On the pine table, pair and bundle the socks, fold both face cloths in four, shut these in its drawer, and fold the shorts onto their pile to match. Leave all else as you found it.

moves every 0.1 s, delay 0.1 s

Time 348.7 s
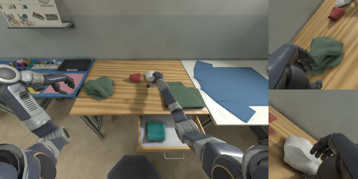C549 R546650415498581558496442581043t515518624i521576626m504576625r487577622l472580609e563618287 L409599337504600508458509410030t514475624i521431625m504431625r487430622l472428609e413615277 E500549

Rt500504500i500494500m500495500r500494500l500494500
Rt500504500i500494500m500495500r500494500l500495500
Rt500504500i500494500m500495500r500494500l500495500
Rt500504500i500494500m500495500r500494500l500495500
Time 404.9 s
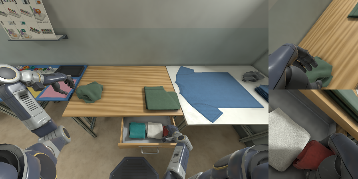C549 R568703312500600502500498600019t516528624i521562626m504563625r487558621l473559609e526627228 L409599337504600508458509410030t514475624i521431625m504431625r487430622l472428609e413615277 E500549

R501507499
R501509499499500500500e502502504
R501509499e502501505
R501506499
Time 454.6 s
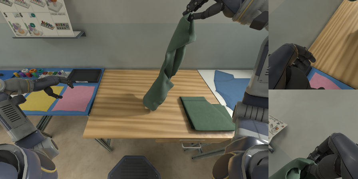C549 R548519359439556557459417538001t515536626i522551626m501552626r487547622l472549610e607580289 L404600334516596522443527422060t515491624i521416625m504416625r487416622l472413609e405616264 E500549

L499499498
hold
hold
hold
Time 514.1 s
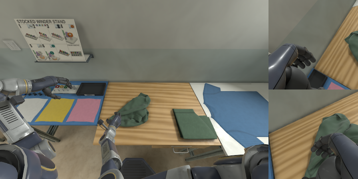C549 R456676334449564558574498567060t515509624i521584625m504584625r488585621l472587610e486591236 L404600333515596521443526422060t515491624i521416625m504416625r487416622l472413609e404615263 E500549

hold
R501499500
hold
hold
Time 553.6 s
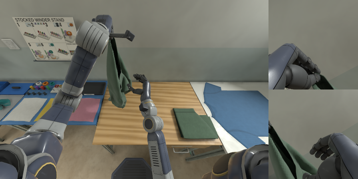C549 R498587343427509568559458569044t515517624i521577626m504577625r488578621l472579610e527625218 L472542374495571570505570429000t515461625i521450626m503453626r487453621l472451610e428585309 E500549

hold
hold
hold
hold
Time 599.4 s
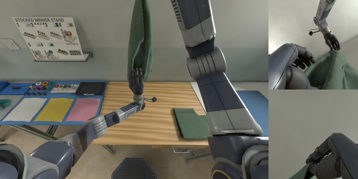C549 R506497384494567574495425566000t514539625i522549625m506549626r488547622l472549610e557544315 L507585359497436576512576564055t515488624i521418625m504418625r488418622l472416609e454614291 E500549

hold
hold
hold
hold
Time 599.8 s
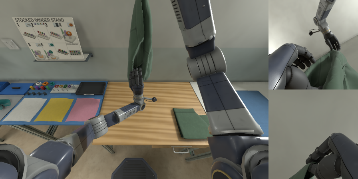C549 R506497384494567574495425566000t514539625i522549625m506549626r488547622l472549610e557544316 L507585359497436576512576564055t515488624i521418625m504418625r488418622l472416609e455614291 E500549

hold
hold
hold
hold
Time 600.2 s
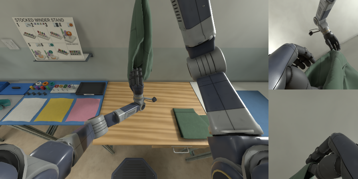C549 R506497384494567574495425566000t514539625i522549625m506549626r488547622l472549610e557544315 L507585359497436576512576564055t515488624i521418625m504418625r488418622l472416609e455614291 E500549

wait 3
L499498500
L499496502
L499494505
L499492507
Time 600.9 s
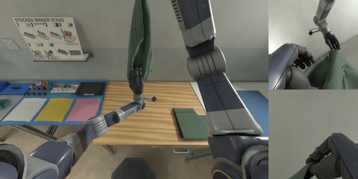C549 R506497384494567574495425566000t514539625i522549625m506549626r488547622l472549610e557544316 L507584360497436576512576564055t515488624i521418625m504418625r488418622l472416609e455614292 E500549

L499491508
L499491507
L499491507
L498490508
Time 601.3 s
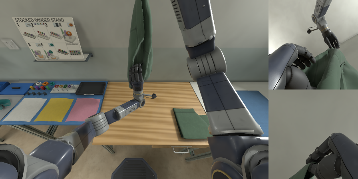C549 R506497384494567574495425566000t514539625i522549625m506549626r488547622l472549610e557544315 L507581364497436576512576564055t515488624i521418625m504418625r488418622l472416609e456612293 E500549

L499490508
L499491508
L499491508
L498492507
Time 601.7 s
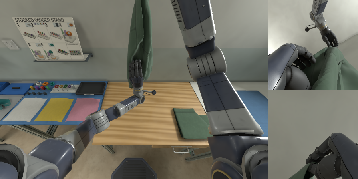C549 R506497384494567574495425566000t514539625i522549625m506549626r488547622l472549610e557544315 L506577369497435576512576564055t515488624i521418625m504418625r488418622l472416609e457609296 E500549

L499493504
L499495502
L499498500
L499499499
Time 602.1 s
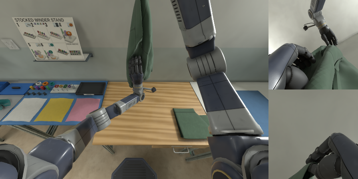C549 R506497384494567574495425566000t514539625i522549625m506549626r488547622l472549610e557544315 L506575371497436576512576564055t515488624i521418625m504418625r488418622l472416609e458608297 E500549

hold
hold
hold
hold
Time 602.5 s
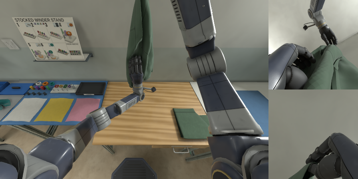C549 R506497384494567574495425566000t514539625i522549625m506549626r488547622l472549610e557544315 L506575371497436576512576564055t515488624i521418625m504418625r488418622l472416609e458608297 E500549

hold
hold
hold
hold
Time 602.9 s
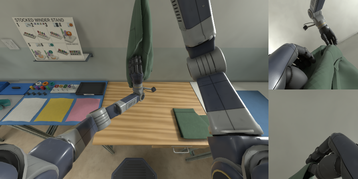C549 R506497384494567574495425566000t514539625i522549625m506549626r488547622l472549610e557544315 L506575371497436576512576564055t515488624i521418625m504418625r488418622l472416609e458608297 E500549

hold
hold
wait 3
Lt500495500i500505500m500505500r500505500l500504500
hold
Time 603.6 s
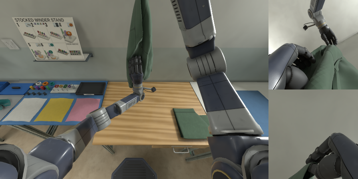C549 R506497384494567574495425566000t514539625i522549625m506549626r488547622l472549610e557544315 L506575371497436576512576564055t515488624i521418625m504418625r488418622l472416609e458608297 E500549

Lt500495500i500505500r500505500l500504500
Lt500496500i500505500m500505500r500505500l500504500
Lt500496500i500505500r500505500l500504500
Lt500496500i500505500m500504500r500505500l500504500
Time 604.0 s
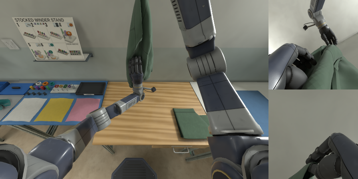C549 R506497384494567574495425566000t514539625i522549625m506549626r488547622l472549610e557544315 L506575371497436576512576564042t515482624i521425625m504425625r488425622l472422609e458608297 E500549

Lt500496500i500505500m500504500r500505500l500505500
Lt500496500i500505500m500504500r500505500
Lt500495500i500505500m500504500r500506500l500505500
Lt500495500i500505500m500504500r500505500l500505500
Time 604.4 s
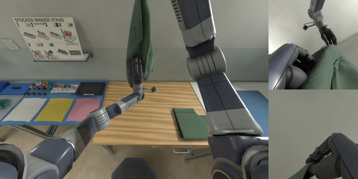C549 R506497384494567574495425566000t514539625i522549625m506549626r488547622l472549610e557544315 L506575371497436576512576564031t515477625i521432625m504431625r488432622l472428609e458608297 E500549

Lt500495500i500505500m500504500r500506500l500505500
Lt500495500i500505500m500504500r500506500l500505500
Lt500495500i500505500m500504500r500506500l500506500
Lt500495500i500505500m500504500r500506500l500506500
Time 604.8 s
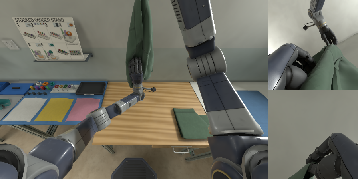C549 R506497384494567574495425566000t514539625i522549625m506549626r488547622l472549610e557544315 L506575371497436576512576564019t515471625i521438625m504436625r488440622l472434609e458608297 E500549

Lt500495500i500505500m500504500r500506500l500506500
Lt500495500i500505500m500504500r500506500l500506500
Lt500495500i500506500m500504500r500506500l500506500
Lt500494500i500506500m500504501r500506500l500506500
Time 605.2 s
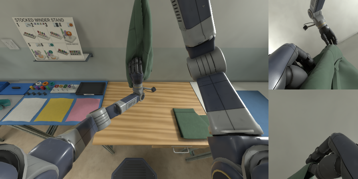C549 R506497384494567574495425566000t514539625i522549625m506549626r488547622l472549610e557544315 L506575371497436576512576564008t516465625i521444626m504441625r488447622l472442609e458608297 E500549

Lt499494499i500507499m500505500r500506500l501506500
Lt500494500i500507499m500505500l501506500
Lt500494499i500507498m500506499l500506500
Lt500493499m500505500
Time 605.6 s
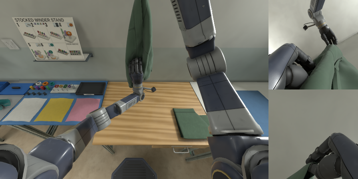C549 R506497384494567574495425566000t514539625i522549625m506549626r488547622l472549610e557544315 L506575371497436576512576564001t515462625i521447626m504446625r487452622l473448610e458608297 E500549

Lt500496499i500503499m500505500
Lm500506500
Lt501489497i499506498m500503498
Lt502475491i498514495m500506496
Lt504464483i497521491m501509494
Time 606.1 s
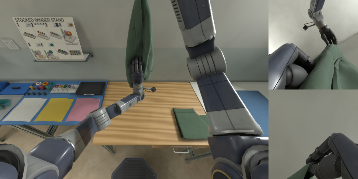C549 R506497384494567574495425566000t514539625i522549625m506549626r488547622l472549610e557544315 L506575371497436576512576564000t515463626i522447626m504449627r488453622l472452610e458608297 E500549

Lt505461480i497523489m501510494
hold
hold
Lt504462480
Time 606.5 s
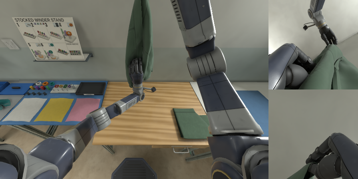C549 R506497384494567574495425566000t514539625i522549625m506549626r488547622l472549610e557544315 L506575371497436576512576564000t516460625i522447626m503450625r488453622l472452610e458608297 E500549

hold
hold
hold
hold
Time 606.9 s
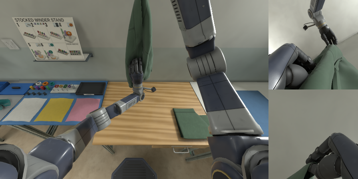C549 R506497384494567574495425566000t514539625i522549625m506549626r488547622l472549610e557544315 L506575371497436576512576564000t515460625i522447626m503450625r488453622l472452610e458608297 E500549

hold
hold
hold
hold
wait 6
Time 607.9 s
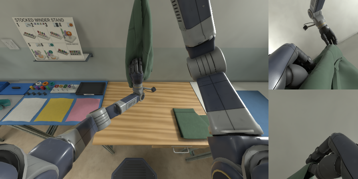C549 R506497384494567574495425566000t514539625i522549625m506549626r488547622l472549610e557544315 L506575371497436576512576564000t515460625i522447626m503450625r488453622l472452610e458608297 E500549

hold
hold
hold
hold
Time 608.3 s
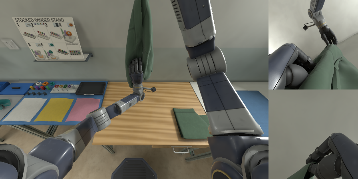C549 R506497384494567574495425566000t514539625i522549625m506549626r488547622l472549610e557544315 L506575371497436576512576564000t515460625i522447626m503450625r488453622l472452610e458608297 E500549

hold
hold
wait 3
L496498494498502500500
L494498489496504500500e478510494
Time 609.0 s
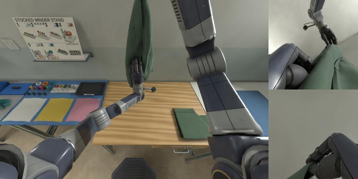C549 R506497384494567574495425566000t514539625i522549625m506549626r488547622l472549610e557544315 L506575371497436576512576564000t515460625i522447626m503450625r488453622l472452610e458608297 E500549

L490497484493506499500
L487496479491509499500
L486496475490510499500
L486496475489510499500
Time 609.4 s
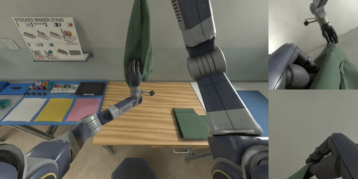C549 R506497384494567574495425566000t514539625i522549625m506549626r488547622l472549610e557544315 L502574364506446584519583552000t515460625i522447626m503450625r488453622l472452610e441618287 E500549

R500499498 L486495476489510499500e473517468
L487495478491510499500
L491497483493508499500
L494498488495505499500
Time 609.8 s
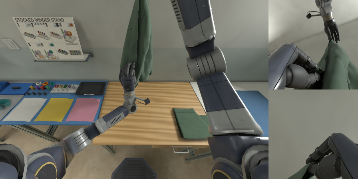C549 R506497384494567574494425566000t514539625i522549625m506548626r488547622l472549610e557545316 L497573356517459590526589536000t515460625i522447626m503450625r488453622l472452610e432624275 E500549

L497499493
hold
hold
hold
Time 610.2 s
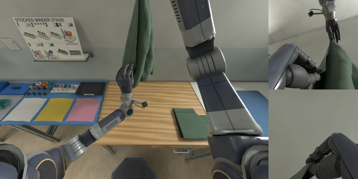C549 R506497385494567574494426566000t514539625i522548625m506548626r488547622l472549610e557545316 L496572354520463591529591531000t515460625i522447626m503450625r488453622l472452610e431626270 E500549

hold
hold
hold
hold
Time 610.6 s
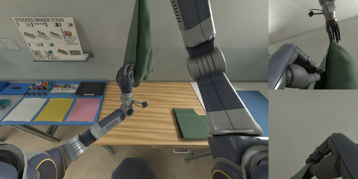C549 R506497385494567574494425566000t514539625i522548625m506548626r488547622l472549610e557545316 L496572353520462590529591531000t515460625i522447626m503450625r488453622l472452610e431626270 E500549

hold
hold
hold
hold
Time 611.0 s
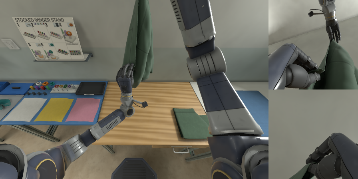C549 R506497385494567574494425566000t514539625i522548625m506548626r488547622l472549610e557545316 L496572354520462590529591531000t515460625i522447626m503450625r488453622l472452610e431626270 E500549

hold
hold
hold
hold
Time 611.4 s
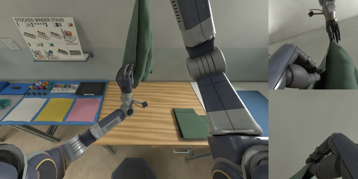C549 R506497385494567574494425566000t514539625i522548625m506548626r488547622l472549610e557545316 L496572354520462590529591531000t515460625i522447626m503450625r488453622l472452610e431626270 E500549

hold
hold
hold
hold
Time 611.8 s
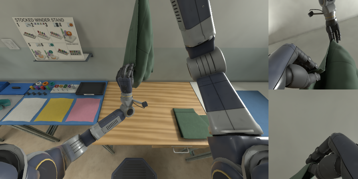C549 R506497385494567574494425566000t514539625i522548625m506548626r488547622l472549610e557545316 L496572354520462590529591531000t515460625i522447626m503450625r488453622l472452610e431626270 E500549

hold
hold
hold
hold
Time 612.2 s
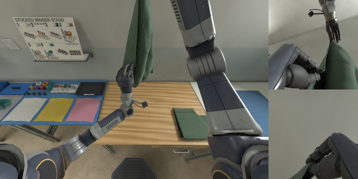C549 R506497385494567574494425566000t514539625i522548625m506548626r488547622l472549610e557545316 L496572354520462590529591531000t515460625i522447626m503450625r488453622l472452610e431626270 E500549

hold
hold
hold
hold
